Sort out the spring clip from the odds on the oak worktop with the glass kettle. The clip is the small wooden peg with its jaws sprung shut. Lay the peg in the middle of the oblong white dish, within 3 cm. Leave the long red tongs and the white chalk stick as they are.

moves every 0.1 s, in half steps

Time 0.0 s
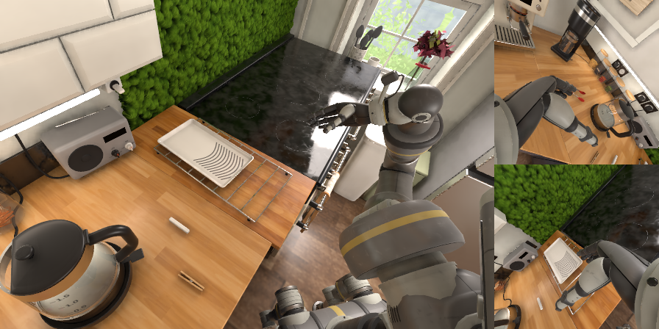C550 R555588360415546473493540591081t513490603i518589604m503590605r489590602l476588586e632628359 L500587208454529584577467554081t513510603i518411604m503411605r489410602l476412586e558628137

hold
R500498500e507494497 L500502500
R502494501e524484490 L498504499
R504486501499500502500e536472486 Le518498503
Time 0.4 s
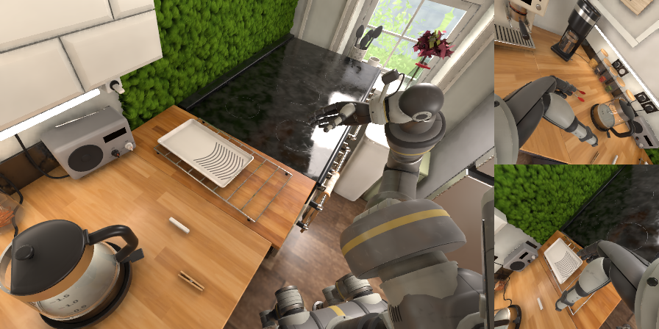C550 R555587360415545473493541591081t513490603i518589604m503590605r489590602l476588586e634627358 L500588207454530584577466554081t513510603i518411604m503411605r489410602l476412586e559628137

R506480499e541462490 Le527494504
R504476501e539454496 L500502500e535492505
R503470502e538448502 Le540490506
R502466501e537440506 Le544486507
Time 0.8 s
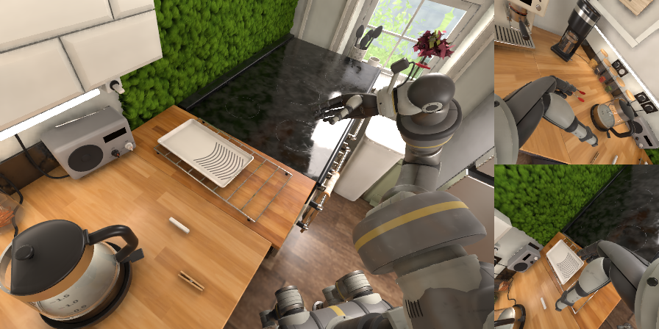C550 R556581361415545473492541591081t513490603i518589604m503590605r489590602l476588586e642617357 L500587207454529584577467554081t513510603i518411604m503411605r489410602l476412586e565626138

R500462500e558418494 Le546484508
R509458501499500504500e565418484 Le546482508
R525452506499500509500e548450490 Le545480509
R533450509498500510500e530476499 L500502500e545478509
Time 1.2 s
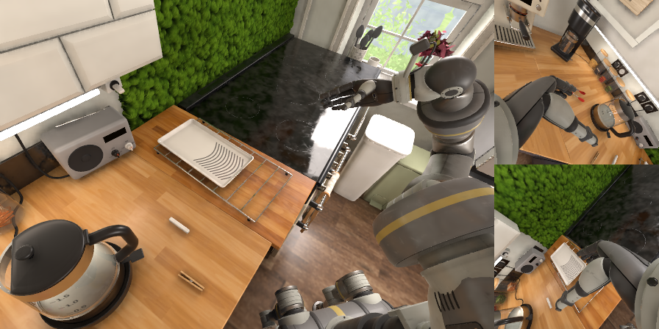C550 R560571361413541472491541591081t513490603i518589604m503590605r489590602l476588586e654602356 L500587207454529584577467554081t513510603i518411604m503411605r489410602l476412586e575622140

R532450510498500510500e522484503 Le542478510
R530452506498500510500e518484505 Le538476509
R527454504499500509500e517484504 L500500500e536476508
R522460503499500509500e515482503 Le533476509
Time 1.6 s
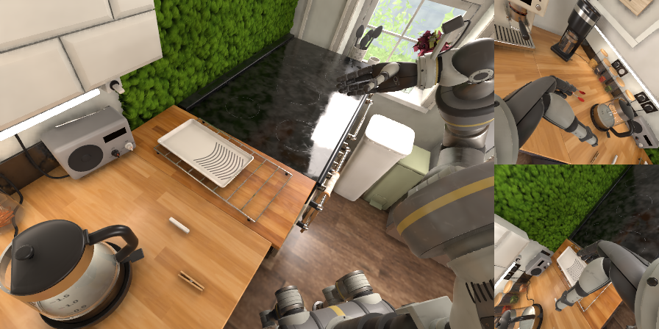C550 R566561363410534472488542590081t513490603i518589604m503590605r489590602l476588586e658598357 L500587207454529584577467554081t513510603i518411604m503411605r489410602l476412586e584617142

R518466505498500506500e512484504 Le527478507
R517472504499500504500e508486503 L500500500e521482505
R510478502e506488502 Le515486503
R506484502500500503500e506490499 L500498500
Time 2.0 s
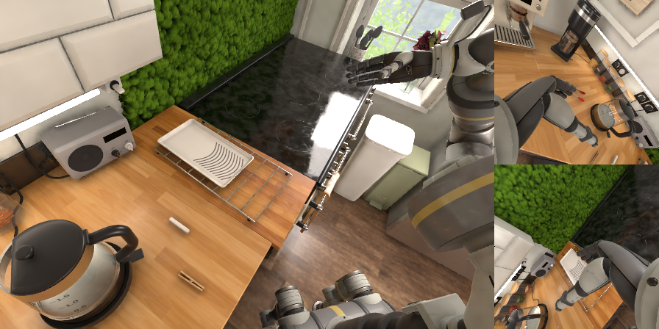C550 R569555363409532472486542590081t513490603i518589604m503590605r489590602l476588586e660595357 L500587207454530584577466554081t513510603i518411604m503411605r489410602l476412586e589613143

R504490501499500502500e502496501
Re499498502
hold
hold
R500500500
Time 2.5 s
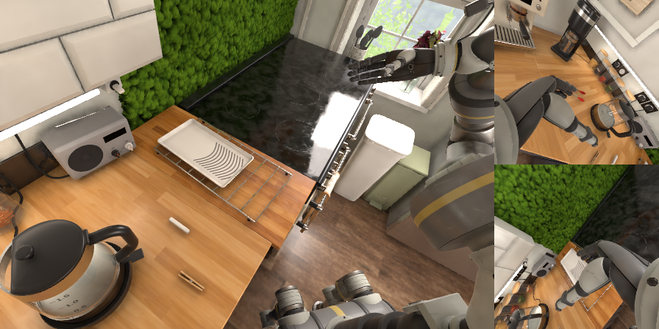C550 R569554363409531471486542590081t513490603i518589604m503590605r489590602l476588586e660594357 L500587208454530584577467555081t513510603i518411604m503411605r489410602l476412586e589612143

L500498500
Rm500499500
Ri498500500m500487500r500493501l500499501
Ri497500500m500460488r500468497l501483506
Ri496500500m501453471r501447476l505456499
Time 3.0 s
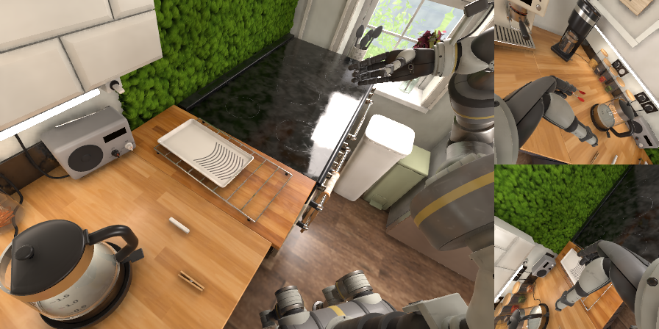C550 R569554363409531471486542590074t513490603i516589604m503563601r489570602l477579590e660594357 L500587208454530584577467554081t513510603i518411604m503411605r489410602l476412586e589612143

Ri497500500m502463460r502453458l506447476
Ri498500500m502483468r502475461l504463460
Rr500495476
Rr500499493l500500485
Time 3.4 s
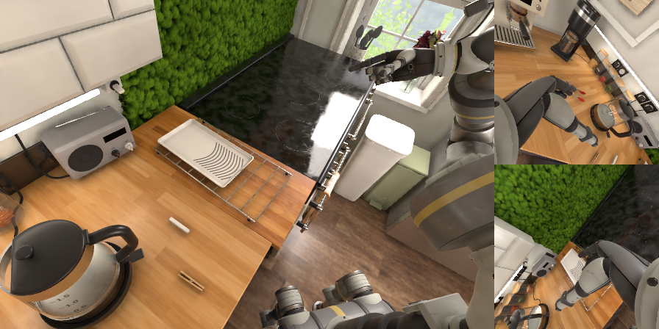C550 R569554363409531471486542590061t513489603i513589604m505537564r491534561l482532555e660594357 L500587208454530584577467554081t513510603i518411604m503411605r489410602l476412586e589612143

Rr500500495l501501495
R498502503504496501500t500503501i500497501m500500499e489510505
R490508508510490500500t500507501i500493501e470532515 Le500502500
R482516512517484500500t500510501i500490501l500500499e446550525
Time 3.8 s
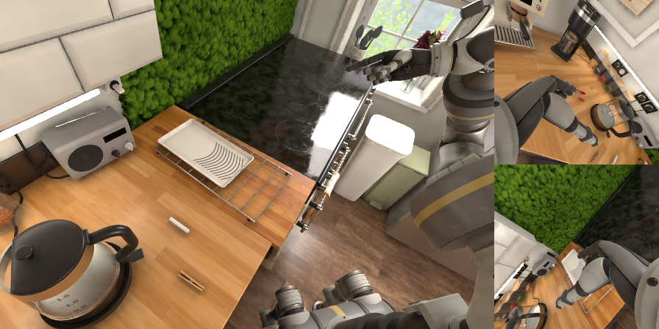C550 R568555364411532468481537591053t513494604i513584605m505536562r492534556l482533550e657597359 L500587207454529584577467555081t513510603i518411604m503411605r489410602l476412586e589612143

R478524514522478500500t500511500i500490500e433562522
R476526513526474501500t500511500i500490500e451556507
R475526512527474500500t500511500i500490500e468542500
R475528512527474500500t500511500i500489500e476532496
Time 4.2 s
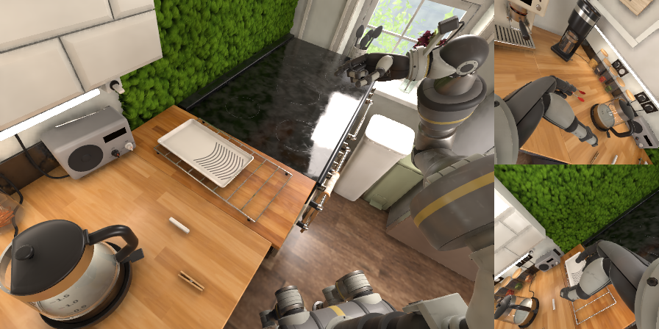C550 R563561367418539459464520591034t513507605i513571605m505536562r492534556l482533550e646609361 L500587208454530584577467555081t513510603i518411604m503411605r489410602l476412586e589612143

R473530510528474502500t500511500i500489500
R474530509528476502500t500510500i500490500
R475532504528476502500t500508500i500495500
R473532503528476502500t500501500i500496500
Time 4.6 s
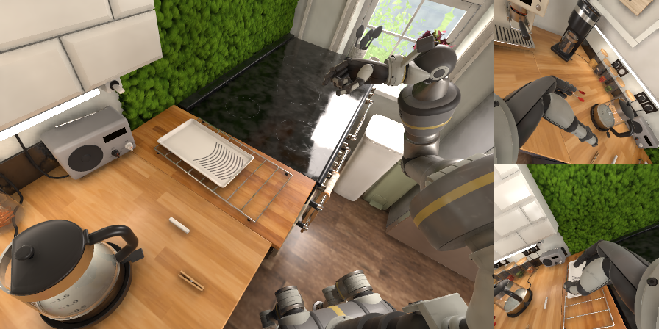C550 R557568368425547453447501585018t513518605i513561605m505536562r492534556l482533550e642616359 L500587208454530584577467555081t513510603i518411604m503411605r489410602l476412586e589612143

R473532503529476503500t500502500
R473534500529476503500t501508498i501490498m500500499r500500499l500500499
R472536498529476503500t500501500i499500500m500501500l501500500e496516488
R471536497529476503500t500505499i500496499m500501500l501500500e500512490
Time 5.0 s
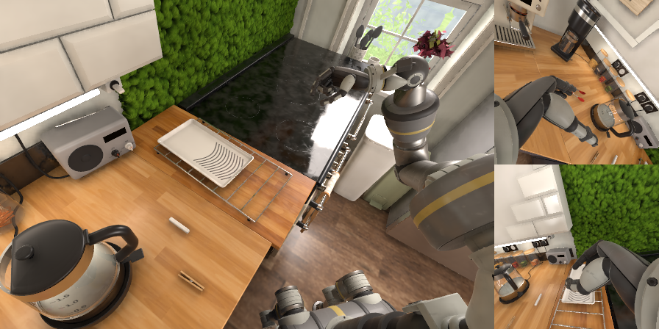C550 R551576368433556451433482572012t513522604i513556605m505537562r492533555l482533550e639621357 L500587208454530584577467555081t513510603i518411604m503411605r489410602l476412586e589612143

R472536495529476503500t499497501i499504501m500500501l500500501
R471538492528476505500
R471540489528478505500
R470540487530478506500
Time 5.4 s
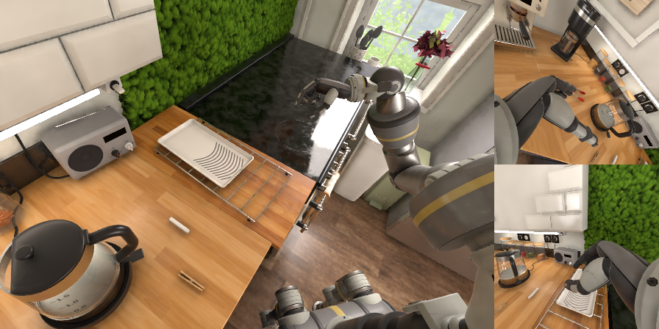C550 R545585366439564453422466553015t513520605i513558605m505537563r492533555l482533550e637625355 L500587208454530584577467555081t513510603i518411604m503411605r489410602l476412586e589613143

R471540485531478505500
R470540484531478505500
R469542481530478506500
R469542478530480506500
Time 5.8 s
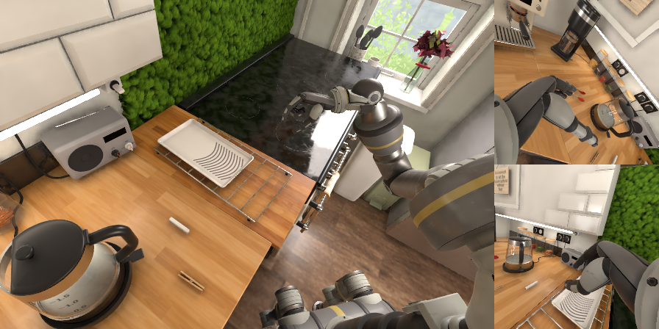C550 R539594363444572459417453530015t513520605i513558605m505537563r492533555l482533550e633629352 L500587208454530584577467555081t513510603i518411604m503411605r489410602l476412586e589613143

R470544477531480507500
R470544474531480507500
R469544471531480507500
R467544467531480507500
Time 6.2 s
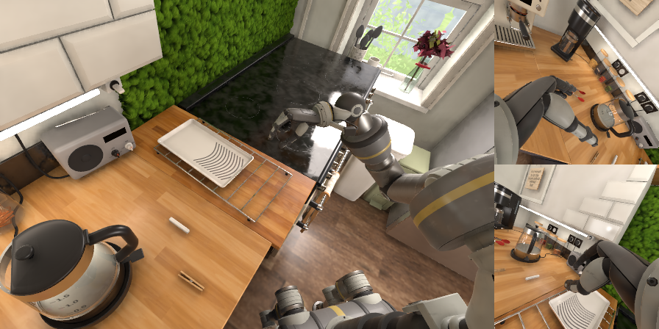C550 R532604357445578469417444505015t513520605i513558605m505537563r492533555l482533550e631633349 L500587208454530584577467555081t513510603i518411604m503411605r489410602l476412586e589613143

R466546464531480507500
R466546462531482507500
R467546460531482507500
R467544457531482507500
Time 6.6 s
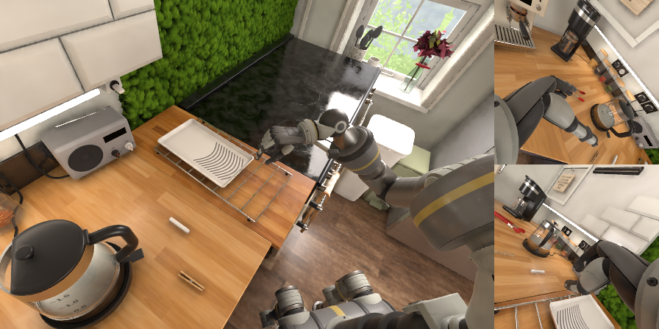C550 R525613350445581478421441483015t513520605i513558605m505537563r492533555l482533550e628635347 L500587208454530584577467555081t513510603i518411604m503411605r489410602l476412586e589613143

R464546453533484509500
R464546450533484509500
R463544448533484509500
R464544443533486509500
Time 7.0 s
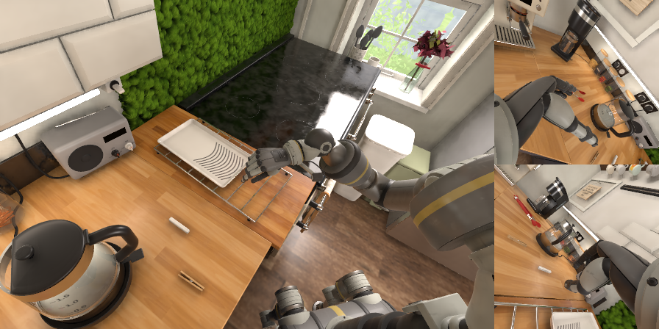C550 R516624338441581493429445456015t513520605i513558605m505537563r492533555l482533550e626638345 L500587208454530584577467555081t513510603i518411604m503411605r489410602l476412586e589613143

R462544439534486507500
R461542436534488507500
R461540434534488507500e466520479
R461540426535490505500
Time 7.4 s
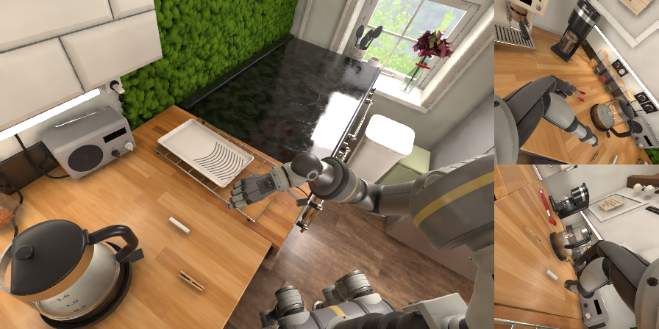C550 R508633325437577508437455437015t513520605i513558605m505537563r492533555l482533550e620641342 L500587208454530583577467555081t513510603i518411604m503411605r489410602l476412586e589612143

R459538423537490504500
R459536420537492504500
R457534419537492504500e445530449
R458530414538494502500
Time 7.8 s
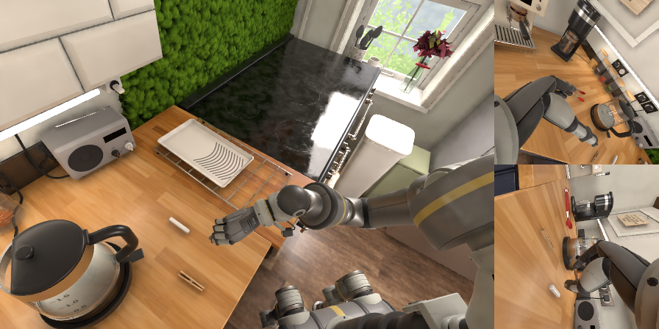C550 R499640310435572523441471425015t513520605i513558605m505537563r492533555l482533550e609647334 L500587208454530583577467555081t513510603i518411604m503411605r489410602l476412586e589613143

R457526409537496499500
R459522413534498500500
R462516422530498499500
R471508436524498497500e445502467
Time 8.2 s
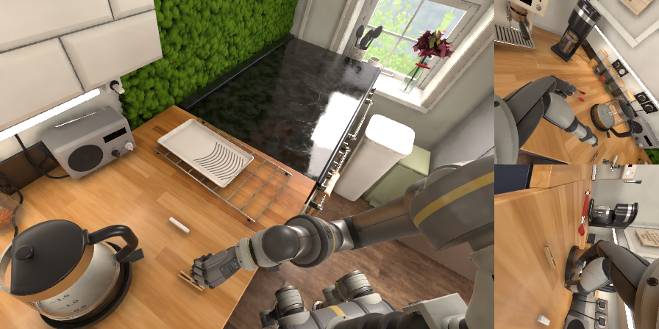C550 R489645290434564541443494418015t513520605i513558605m505537563r492533555l482533550e596651320 L500587208454530584577467555081t513510603i518411604m503411605r489410602l476412586e589613143

R480504452518500495500e453496487
R486504471511500498500
R494502488
hold
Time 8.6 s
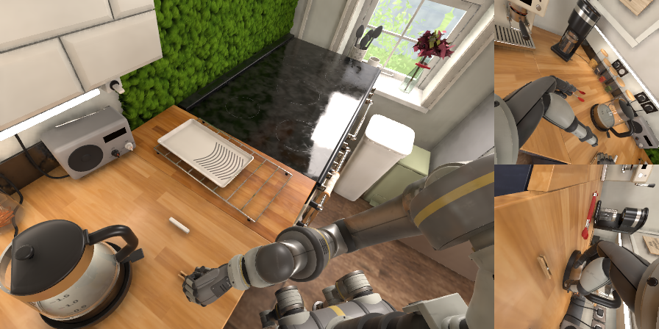C550 R487645285435561545443500418015t513520605i513558605m505537563r492533555l482533550e589651317 L500587208454530584577467555081t513510603i518411604m503411605r489410602l476412586e589612143

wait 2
R500500500
R500502500
R499516502
R498532503
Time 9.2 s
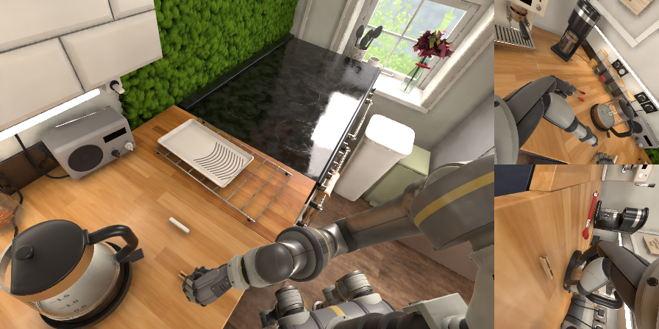C550 R487647285435562545443500418015t513520605i513558605m505537563r492533555l482533550e590651317 L500587208454530584577467555081t513510603i518411604m503411605r489410602l476412586e589612143

R495546507
R494552505
R495544504
R499532502
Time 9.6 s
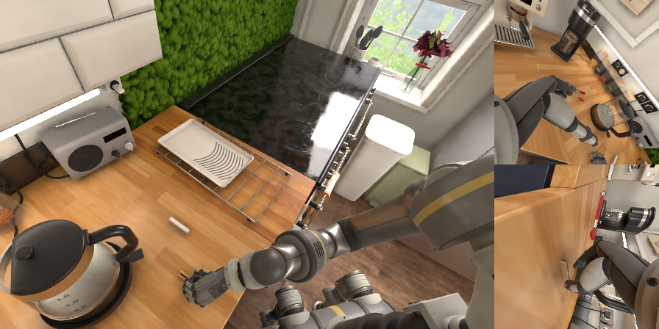C550 R486657286435562545443500418015t513520605i513558605m505537563r492533555l482533550e593651318 L500587208454530584577467555081t513510603i518411604m503411605r489410602l476412586e589612143

R499522502
R500514500
R500506500
Rt501500500
Ri500501500
hold
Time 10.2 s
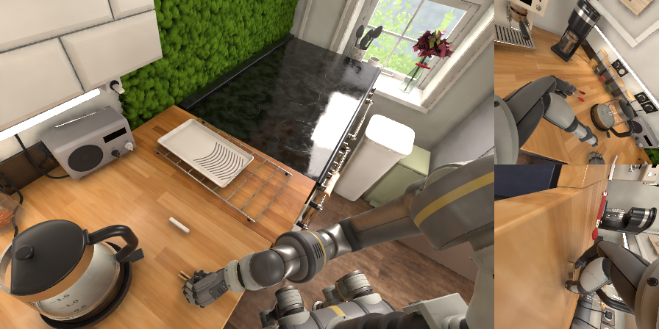C550 R486659286435561545443500418015t511520604i512558605m505537563r492533555l482533550e594651318 L500587208454530584577467554081t513510603i518411604m503411605r489410602l476412586e589612143

Rt501503500i500499500
R500502500t501506500i500495500
R500500500t501510500i501491500
Rt501505500
Rt501505500
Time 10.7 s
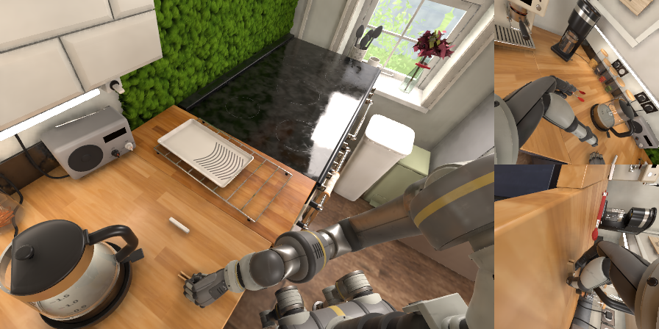C550 R486659286435561545443500418005t512527605i513552606m505537563r492533555l482533550e594651318 L500587208454530584577467554081t513510603i518411604m503411605r489410602l476412586e589612143

Ri501497499
Rt501507498i501493498m500500499l500500499
Rt502511496i502489496m500500497r500500498l501500498
R499500502t501512496i502487496
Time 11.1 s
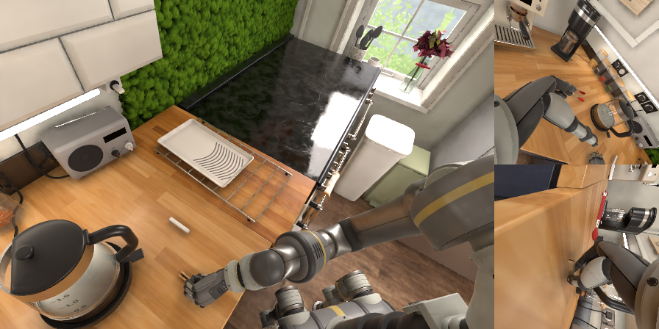C550 R486659286435561545443500418001t512530604i513551605m505537562r492533555l482533550e594651318 L500587208454530584577467554081t513510603i518411604m503411605r489410602l476412586e589612143

R499494502t501510497m500500497r500500497l501500498
R500486500t501507498i502490497m500500497l501500498
R499472502t501504499i501494498r500500498
R499464504i501496499m500500497r500500498l500500498
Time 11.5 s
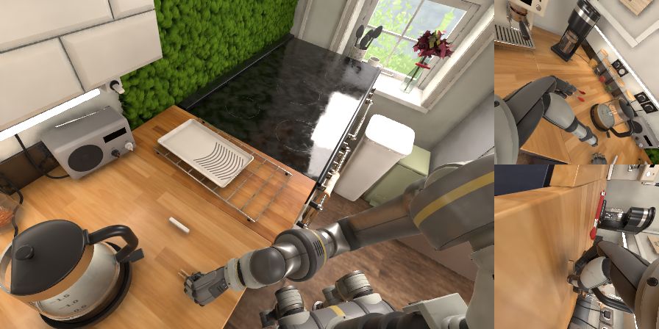C550 R486656286435562545443500418001t513529604i514550605m506537558r492533552l483533547e593651319 L500587208454530584577467554081t513510603i518411604m503411605r489410602l476412586e589612143

R499462509t500504499
R500466510r500501499
R500478507r500501499l500501499
R500490503
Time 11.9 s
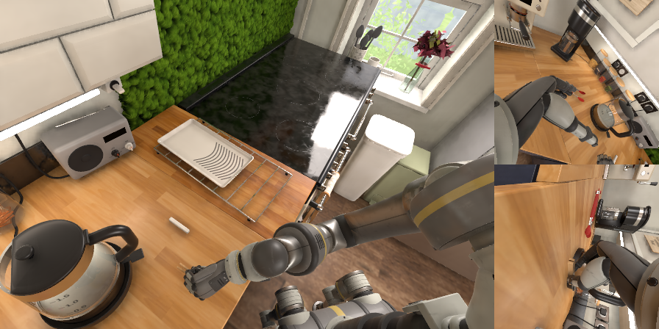C550 R486649288435562545443500418002t512529604i514550605m506537556r492534550l482534546e590650321 L500587208454529584577467554081t513510603i518411604m503411605r489410602l476412586e589612143

hold
hold
R499494526
R498486552500498500500
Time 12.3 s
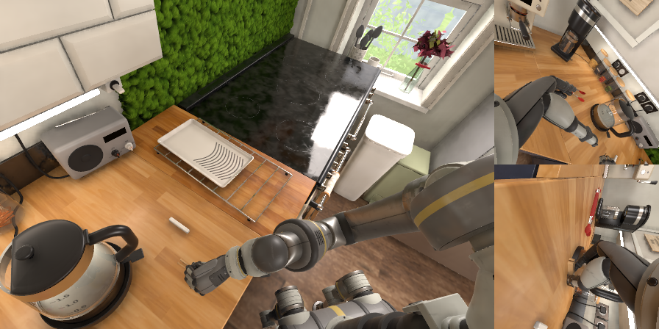C550 R486648292435561545443500418002t512529604i514550605m506537556r492534550l482534545e590650322 L500587207454529584577467554081t513510603i518411604m503411605r489410602l476412586e589612143

R498482577500496500500e505482562
R498480594500496500500e509474575
R498482601500496500500e513466582
R497484603500496500500e515460584
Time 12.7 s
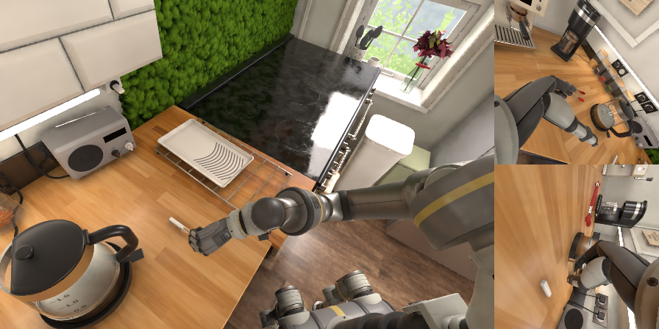C550 R485644309434561543446500416002t512529604i514550605m506537556r492534550l482534545e592645338 L500587208454529584577467554081t513510603i518411604m503411605r489410602l476412586e589612143

R497490603e518456579
R497492603500498500500e521454575
R497492603500496500500e522452569
R497494603500496500500
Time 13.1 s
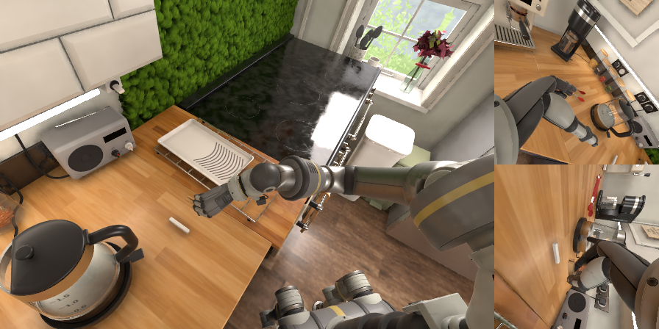C550 R484642334433562541448500415002t512529604i514550605m506537556r492534550l482534545e596635354 L500587208454530584577467554081t513510603i518411604m503411605r489410602l476412586e589613143

R497498603500496500500
R497500603
R497502603500498500500e514450546
R497506603500496500500e511454537
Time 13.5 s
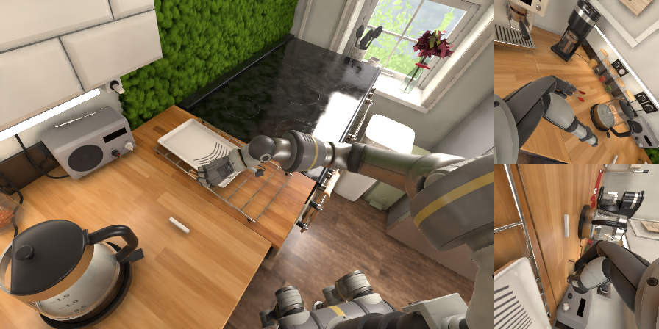C550 R484642356432562539450500413002t512529604i514550605m506537556r492534550l482534545e600623367 L500587208454530584577467554081t513510603i518411604m503411605r489410602l476412586e589613143

R498510601e505458531
R498510601500498500500e498468523
R498518601500498500500e492484511
R497522598500496500500e484496501
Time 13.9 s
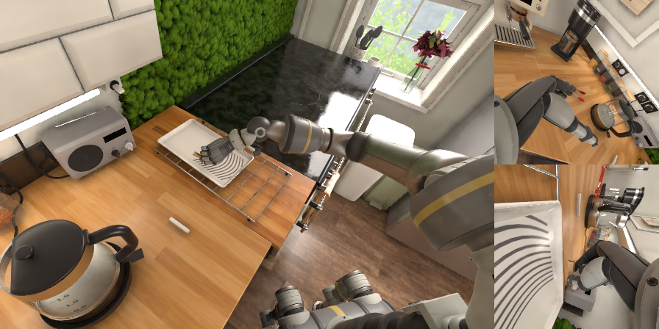C550 R483645378431562538452500412002t512529604i514550605m506537556r492534550l482534545e600616372 L500587208454530584577467554081t513510603i518411604m503411605r489410602l476412586e589613143

R498528587t502504499r500501500
R498532569
R498536548
R499534529503498500500
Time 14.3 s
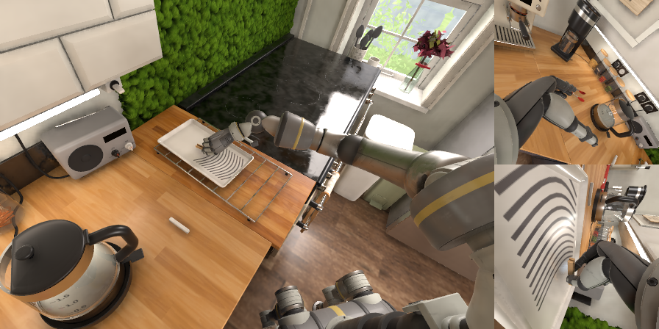C550 R483652392430562537453500412002t514529604i514550605m506537556r492535550l482534545e595618370 L500587208454530584577467555081t513510603i518411604m503411605r489410602l476412586e589612143

R500526514
R500516507500500500500
R500508500
R500506500t500505498i500495498
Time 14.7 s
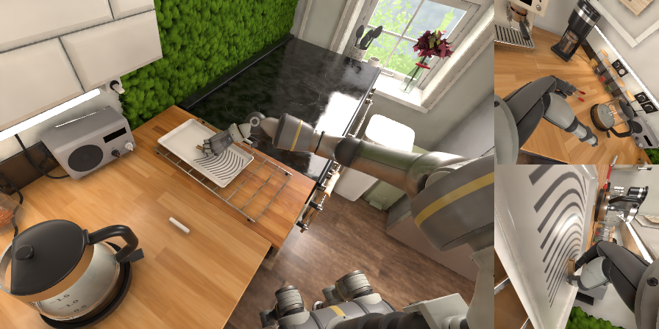C550 R483654393430561537454500411002t513529604i513550605m506537556r492535550l482534545e594619369 L500587207454529584577467554081t513510603i518411604m503411605r489410602l476412586e589612143

R500506500t501506498i501493498
Rt501508498i501492498m500501499r500500499l500500499
Rt501506498i501494498
R500502500t500502499i500498499m500500499
R500500500t500499500i500501500m500499501r500500501l500500501
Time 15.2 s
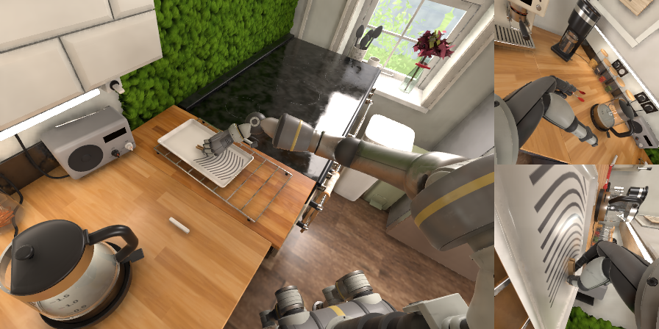C550 R483655393430561536454500411002t513529604i513550605m506538555r492535549l482534544e594619369 L500587207454529584577467554081t513510603i518411604m503411605r489410602l476412586e589612143

Ri500501500r500500501l500500501
Rt500499500i500502500
Rt500499500
Rt500497500i499504500
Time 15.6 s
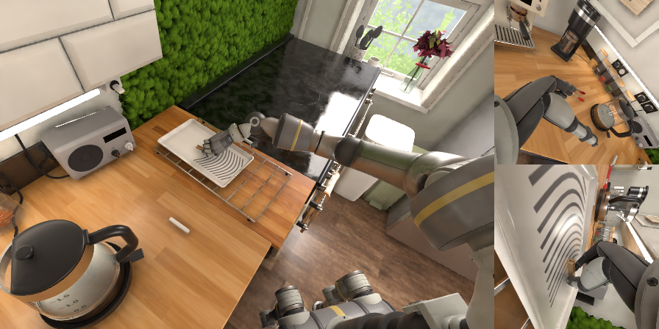C550 R483655393430562537454500411004t512527604i513551605m506537556r492535550l482534545e594619369 L500587208454530584577467555081t513510603i518411604m503411605r489410602l476412586e589612143

R500494500t500493500i499508500m500500502r500500502l500500501
R502486501t500492500i499511500m500499503r500499502l501499502
R506470502i500507500m500499503r500498503l501499503
R515454503i500503500m500499503r500499503l500499503
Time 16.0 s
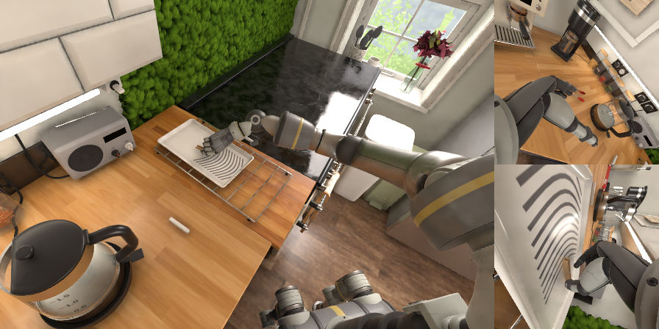C550 R483652393430562536454500411015t512521604i512560605m506536558r492534552l482534547e595618370 L500587208454530584577467554081t513510603i518411604m503411605r489410602l476412586e589612143

R529440508t500498500m500501503r500500502l500499502
R542432513i500499500
R550428516r500500501l500500501
R550432516e547478513
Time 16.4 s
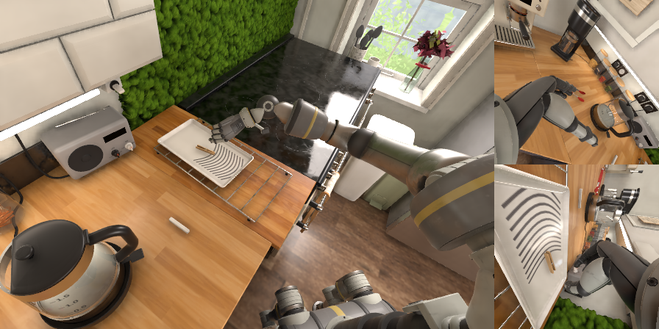C550 R492637395430562537454500411018t512518604i512561605m506536562r492534554l482532549e604613373 L500587208454529584577467554081t513510603i518411604m503411605r489410602l476412586e589612143

R544442514r500500501e539480510
R535452510
R520472507
hold
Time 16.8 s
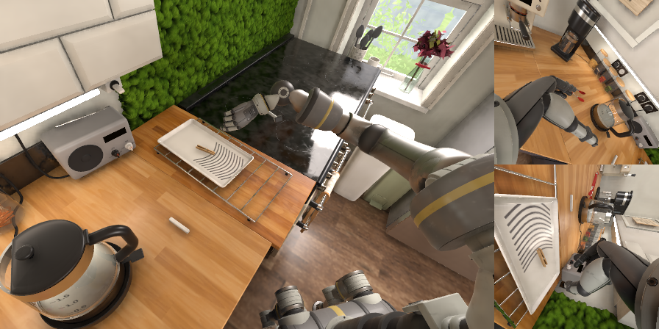C550 R500627397430562537454500411018t512518604i512561605m506537562r492534555l482533550e610610375 L500587208454529584577467554081t513510603i518411604m503411605r489410602l476412586e589612143

hold
hold
hold
hold
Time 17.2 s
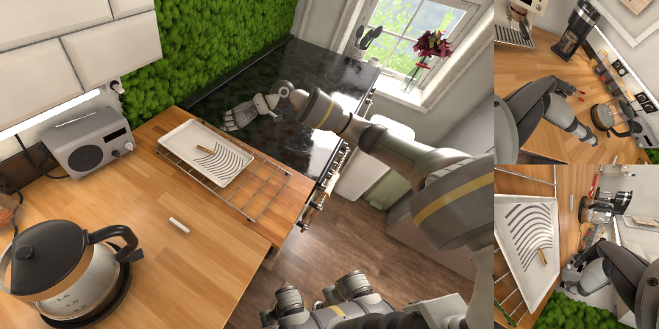C550 R500627398430562537454500411018t512518604i512561605m506537562r492534555l482533550e610610375 L500587208454530584577467554081t513510603i518411604m503411605r489410602l476412586e589612143

hold
hold
hold
hold
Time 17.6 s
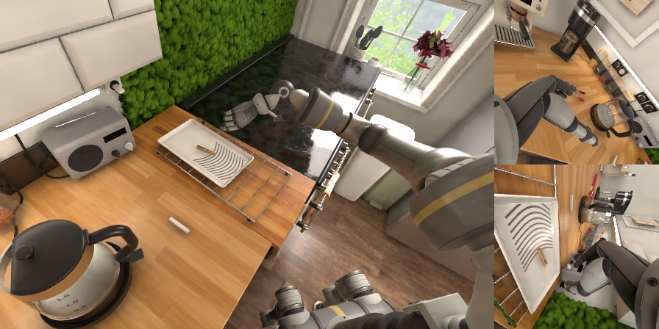C550 R499627398430562537454500411018t512518604i512561605m506537562r492534555l482533550e610610375 L500587208454530584577467554081t513510603i518411604m503411605r489410602l476412586e589612143

done
